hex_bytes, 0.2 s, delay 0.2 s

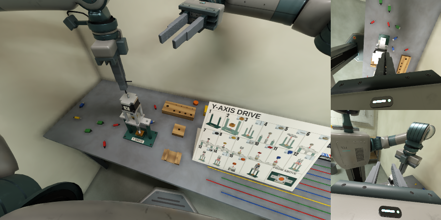R 12 138 370, -66 26 -70, -73 0 69, 40. L -154 291 358, 0 100 -1, -2 1 100, 3. Base. Head 9 50. Camera 1398, 0 77 64, 100 0 0

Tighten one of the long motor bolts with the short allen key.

800800800800800800AFC7F57F480381A7FF283FF1800800800800800
